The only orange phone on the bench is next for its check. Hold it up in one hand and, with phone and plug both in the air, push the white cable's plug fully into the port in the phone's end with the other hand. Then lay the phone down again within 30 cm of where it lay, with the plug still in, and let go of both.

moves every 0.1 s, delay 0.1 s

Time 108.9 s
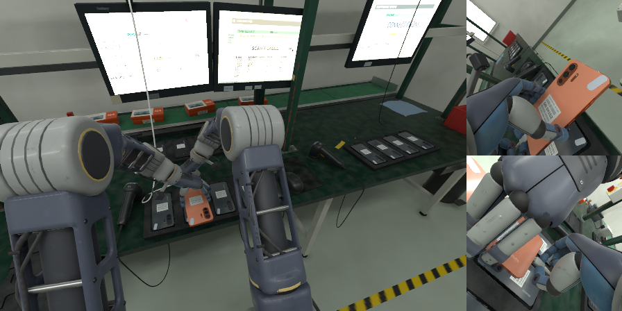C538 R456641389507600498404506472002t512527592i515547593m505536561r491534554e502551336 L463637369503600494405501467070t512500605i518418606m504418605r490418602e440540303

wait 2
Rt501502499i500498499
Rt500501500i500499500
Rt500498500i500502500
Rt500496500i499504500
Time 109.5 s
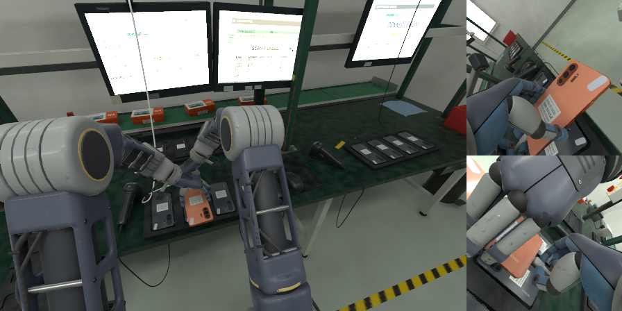C538 R456641390507600498404506472003t512526592i515547594m505536561r491534554e502551336 L463637369503600494406501467070t511500605i518418606m504418605r490418602e440540303

Rt501492499i499511498 Lt500460494m500514499
R500499499i499508499m500500501r500500501
Rt502499499i500504499 Lt503460495
Rt501503499
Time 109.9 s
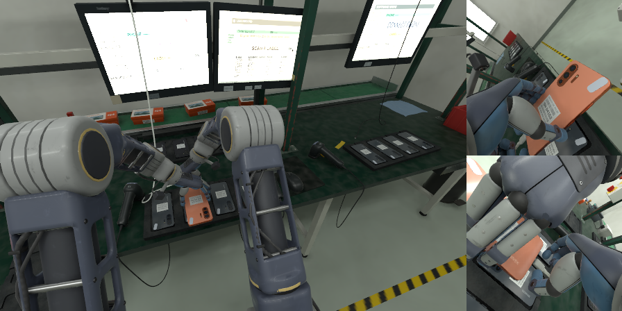C538 R455641389507600498404506472015t513519591i514556592m505536561r491534555e502551336 L463637369503600494405501467070t510500604i518418606m504418605r490417602e440540303

Rt501504499
hold
Ri500500499
hold
Lt503460494r500506501
hold
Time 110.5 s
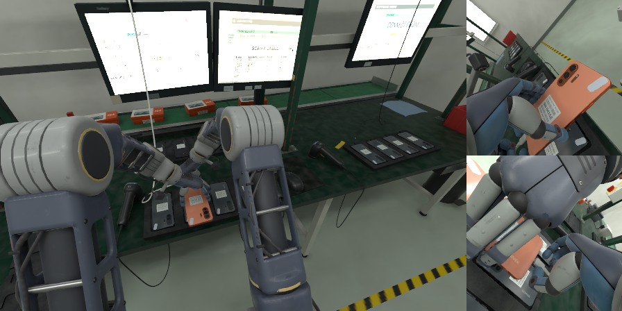C538 R455641389507600498404506472011t514523590i515556591m505536562r491534555e502551336 L463637369503600494405501467070t511501605i518419606m504418605r490418602e440540303

hold
hold
hold
R499500501499501500500
R499501503498503499500
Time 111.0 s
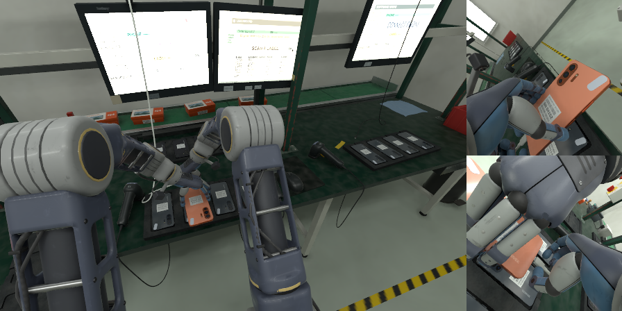C538 R455641389507600498404506472011t514523590i515556591m505536562r491534555e502551336 L463637369503600494405501467070t512501605i518418606m503418605r489418603e440540303

R498501505497504499500 Lt503460494
R498501507497505499500
R498502506497504498500
R498501504498503499500
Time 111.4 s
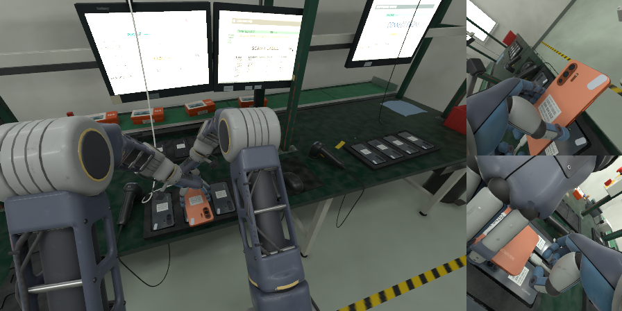C538 R455642392508599494403506477011t514523590i515556591m505536562r491534555e501554338 L463637369503600494405501467070t513501605i518418606m503418605r489418603e440540303

R499500502499502500500
hold
hold
hold
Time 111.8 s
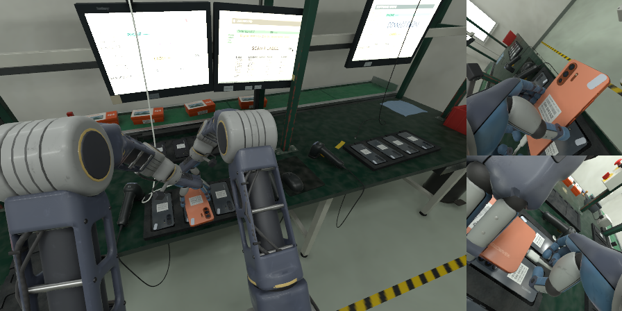C538 R454643393509599491402507480011t514523590i515556591m505536562r491534555e500555340 L463637369503600494405501467070t514501605i518418606m503418605r489418603e440540303

R499499498t500504500i500495500
hold
hold
Rt500502500i500495500
Rt500502500
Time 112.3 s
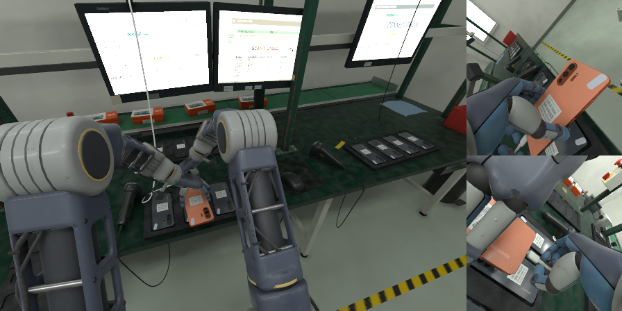C538 R454643393509599491402507480005t514527590i515551591m505536562r491534555e500555339 L463637369503600494405501467070t514501605i518418606m503418605r489418603e440540303

Rt500497500i501495500 Lt500460494
Ri501495500
Ri501495500
Rt501500500i500500499
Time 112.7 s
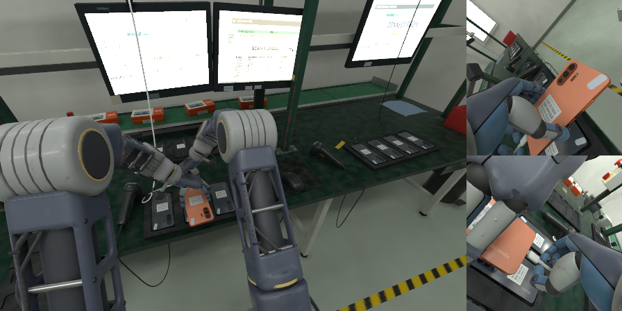C538 R454643393509599491402507480004t514525590i516545592m505536562r491534555e500555339 L463637369503600494405501467070t513501605i518418606m503418605r489418603e440540303

Rt500506499i500497498r500500499
Rt500504500i500496499r500500501
Rt500504500r500500501
R500499498t500504501
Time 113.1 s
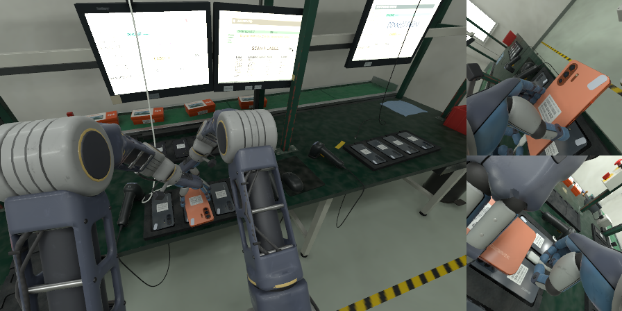C538 R454643393509599491402507480000t515528590i516543591m506536562r491534555e500555339 L463637369503600494405501468070t513501605i518418606m503418605r489418603e440540303

R501499497t500505500i501496499
R501498496t500506499
R501498495t500503498i500497498
R502499495t501510495i501491494m500500499r500500498
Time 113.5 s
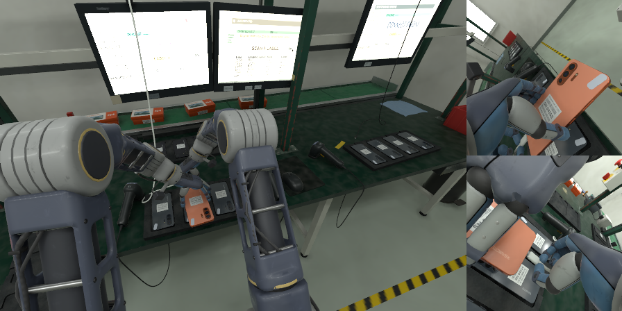C538 R454643392509599491402507480000t514529592i516543593m506536562r491534556e500554339 L463637369503600494405501468070t514501605i518418606m504418605r490418603e440540303

Rt502515490i503486489m500500497
R501499497t503518489i504484488r500500497
Ri503484488m500500497 Lt497460494
Rm500500497r500500498
Rr500500498
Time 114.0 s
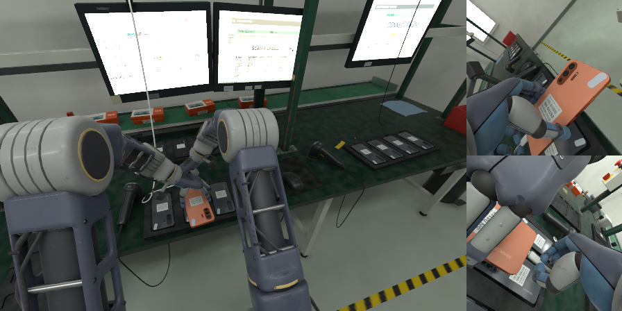C538 R454643392509599491402507480000t514530591i516543592m506536559r491534553e501554339 L463637368503600494405501468070t515501605i518418606m504418605r490419603e440540302

Rm500500497r500500498
Rr500500498
R500499496500498500500m500500498r500501498
R501499495500496500500m500501498r500501498 Lt496459494r501505500
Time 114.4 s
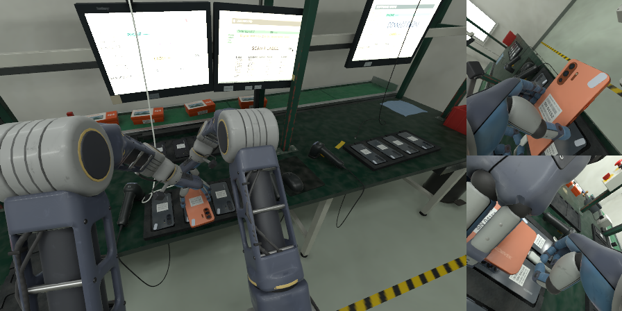C538 R454643392509599491402507480000t514530591i516543592m506537555r491534550e501554339 L463637368503600494405501468070t515501605i518418606m504418605r490419603e440540302

R501499494500494500500r500501498
R501499494500495500500r500501498
R501499494500497500500
Rm500500499r500501499 Lt495459494
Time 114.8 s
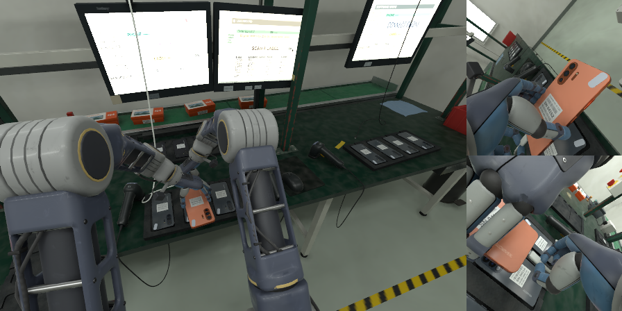C538 R455643391509599492404507473000t514531591i516543592m506538553r491535548e501554339 L464637368504600494405501468070t515501605i519418606m504418605r491419602e441540302

hold
hold
R502499494501498501500
R502498492502496501500 Lt494459494i499523501r500506501
hold
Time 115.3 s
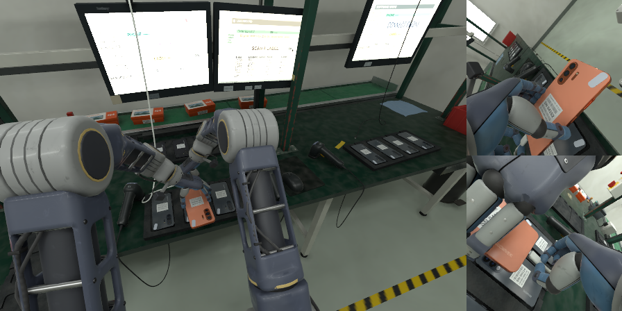C538 R455643391509599493404507472000t514531591i516543592m506538552r491536547e501554339 L464637368504600494405501468070t515501605i519418606m504418605r491419602e441540302

hold
hold
R502499494
Lt493459494r500505500
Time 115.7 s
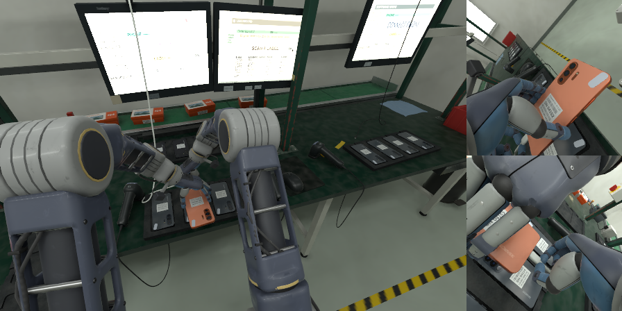C538 R455642390509599495405507470000t514531591i516543592m506537552r491536547e501553338 L464637368504600494405501468070t515501605i519418606m504418605r491419603e441540302

hold
R501500494
hold
hold
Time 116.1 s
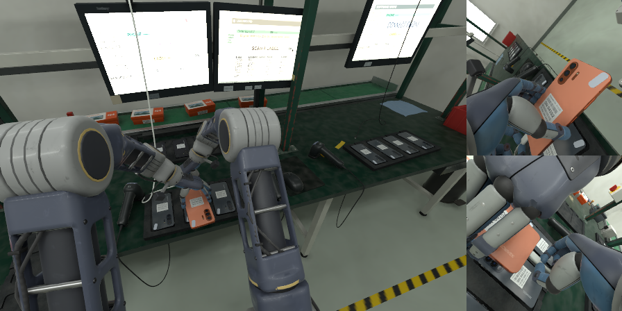C538 R455642390509599495405507470000t514531591i516543592m506537552r491536547e501553338 L464637368504600494405501468070t515501605i520418606m505418605r491419602e441540302

R500499499500501500500
R499500503500503500500
R498500505500504500500
R497499506500503500500
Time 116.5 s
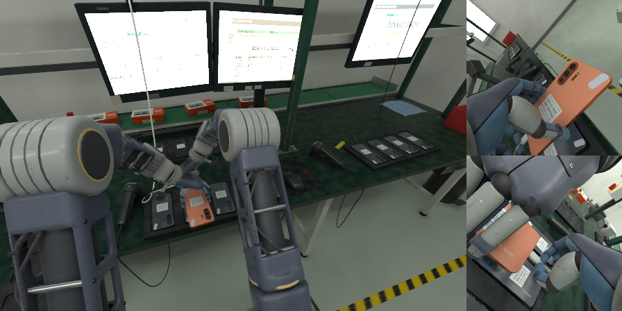C538 R455642391509599495404507472000t514531591i516543592m506537552r491536547e501554339 L463637368503600494405501468070t513501605i519419606m504418605r491418602e441540302

R498499503 Lr500507501
hold
Rt502513492i503488491
Rt501509496i502492495 Lt501459494i499521501r501506501
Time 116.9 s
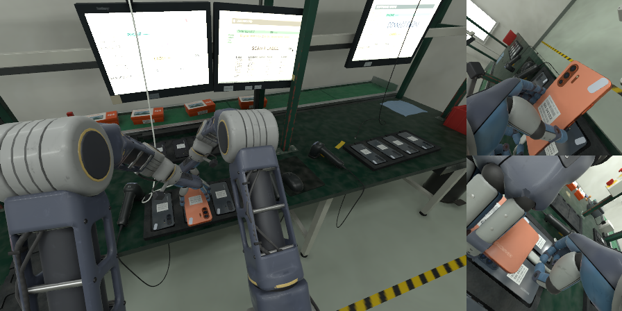C538 R454643393509599494404507474000t514530591i516543592m506537552r491536547e501555339 L463637369503600494406501467070t509501604i518419606m504418605r490418602e440540303

hold
Rt501509495
R499499500
R499499501 Lt502459494r500506501
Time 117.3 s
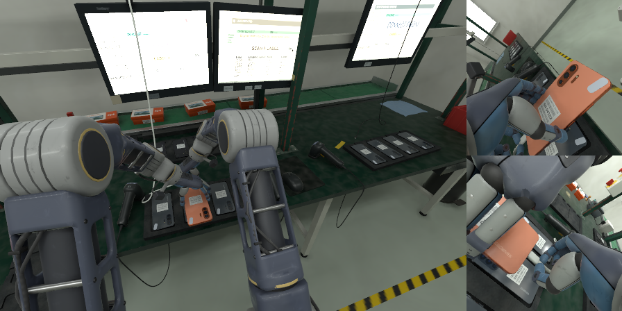C538 R454643393509599494404507474000t514530591i516543592m506537552r491536547e501555339 L463637369503600494406501467070t509501604i518419606m503418605r490418603e440540303

R498499502
R499499502t501511494i502490493 Lt503459495i500522501
Rt502513493i503489492
Rt502514492i503488491 Lt504459495
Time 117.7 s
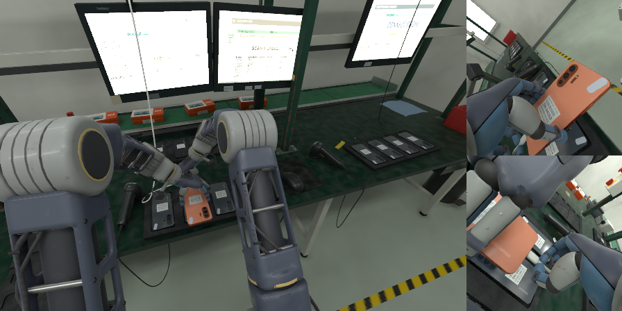C538 R454643393509599494404507474000t514530591i516543592m506537552r491536547e500555340 L463637369503600495406501467070t509501604i518419606m503418605r489418603e440540303

Rt502516491i503486490
hold
R500499499t501510494i502493494m500500502r500499502 Lt505459495
R500499498t500497499i499508499m500499505r500499504
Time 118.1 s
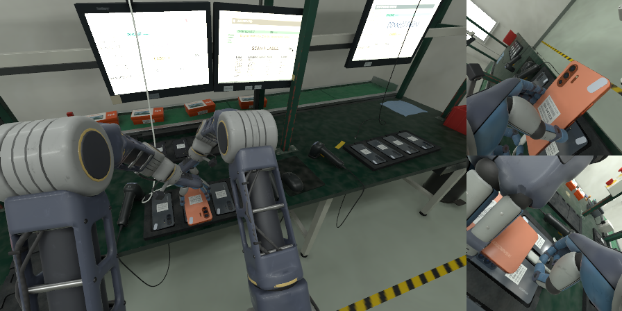C538 R454643393509599494404507474000t515530591i516543592m506537552r491536547e500555340 L463637369503600495406501467070t510501604i518419606m503418605r489418603e440540303

Rt499489500i498518500m500499508r500498507
R501499499t499486501i497519500m500500505
R501499499t499489501i498512500m499500505r500499504
Rt500495500
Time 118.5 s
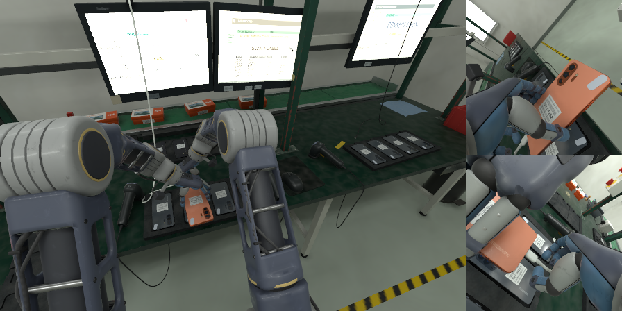C538 R454643393509599494404507474013t514521591i514558592m506536559r491534553e501555340 L463637369503600494405501467070t513501605i518419606m503419605r490418603e440540303

Rt500499499m500500502
hold
hold
R501496499
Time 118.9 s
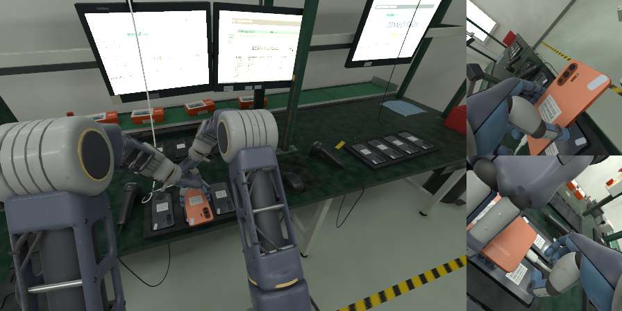C538 R454643393509599494404507474020t514517590i514562591m505536562r491534555e501555340 L463637369503600494405501468070t513501605i518419606m504419605r490418603e440540303

R502491499
R503484500
R506479501
R513475503
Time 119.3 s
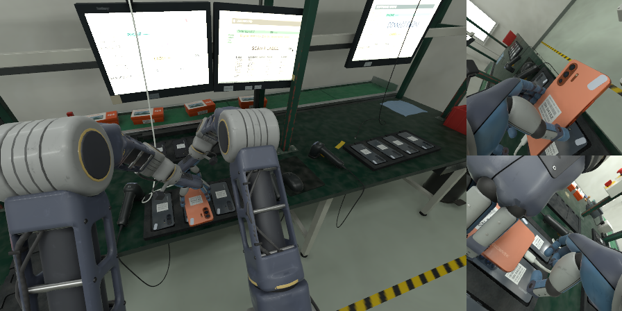C538 R454639393509599494404507474020t514517590i514562591m505536562r491534555e501554338 L463637369503600494405501467070t513501605i518419606m504419605r490418603e440540303

R521474504
R530475507500501500500 L500499502500498500500
R537477509 L500499506500495500500
R543480509500504500500 L499500513501491500500
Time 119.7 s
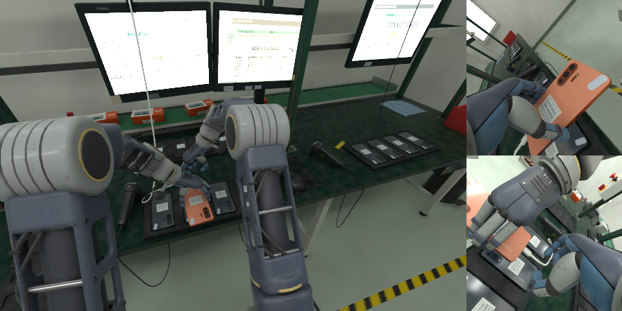C538 R463629395509599495403507475020t514517590i514562591m505536562r491534555e505550336 L463637369503600494406501466070t513501605i518419606m504419605r490418603e440540303

R545483508501507501500e516493494 L498501518501487501500
R545486507501511501500 L498502521500484501500
R545488507502514501500 L498501523500482501500
R545490506502517501500 L499501525501482501500
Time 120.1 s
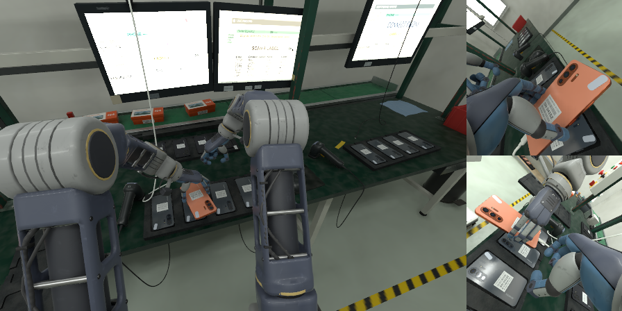C538 R482621399507600495401506485020t514517590i514562591m505536562r491534555e513547333 L462638377504600495413501450070t513501605i518419606m504419605r490418603e441541305

R545490505502518501500 L498502525501482501500e510505509
R545490505502518502500 L498502524501481501500
R545490505502518502500 L498501524501481501500
R545490504502518501500 L498502525501482501500
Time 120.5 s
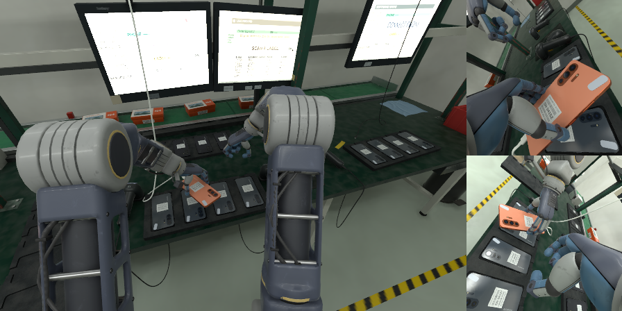C538 R501617402503600496401504511020t514517590i514562591m505536562r491534555e521543328 L462639388503600497431500428070t513501605i518419606m504419605r490418603e445543308

R543490504502518501500 L498502525501482501500
R539491504502516501500 L498501524500482501500
R534492504502514501500 L498502524500482501500
R524494502502510501500 L498502524501482501500
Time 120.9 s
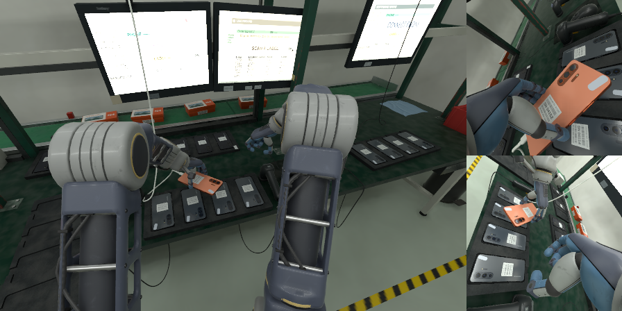C538 R520614404501600499407501537020t514517590i514562591m505536562r491534555e527541324 L461641399503600498453499412070t513501605i518419606m504419605r490418603e450546313

R515497501501506500500 L498502524501482501500
R507498500 L498501525501481501500t503459494i498522501m500513499r500505500
R503499499500501500500 L498501525500481501500
L498501524500482501500
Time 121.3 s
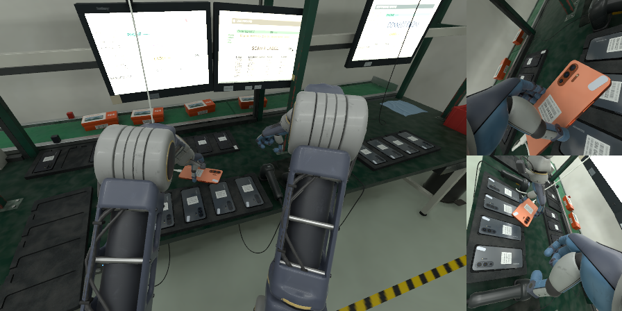C538 R527612405500600500411500546020t514517590i514562591m505536562r491534555e529540323 L460642410502600499479499402070t513501605i518419606m504419605r490418603e459552318

L498502524501482501500
L498503525501482501500
R499499499 L498504525501482501500
L498510525501482501500t500459494i500523501r501506501
